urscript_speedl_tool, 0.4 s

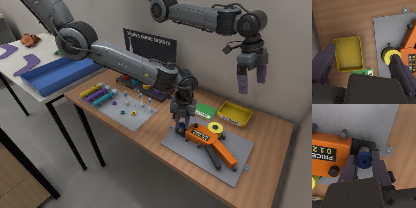R 85 545 516, 0 100 0, -96 0 28, 28. L 333 377 539, 20 95 -23, -83 3 -56, 94. Base. Camera 606, -3 64 77, 100 4 0

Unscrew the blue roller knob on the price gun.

speedl(in_tool([-0.003, 0.000, 0.000, 0.00, 0.01, -1.80]), a=5) # right
rq_move(199) # right
speedl(in_tool([0.000, 0.000, 0.000, 0.00, 0.00, 0.00]), a=5) # left
rq_move(0) # left
set_base([0.000, 0.000, 0.000])
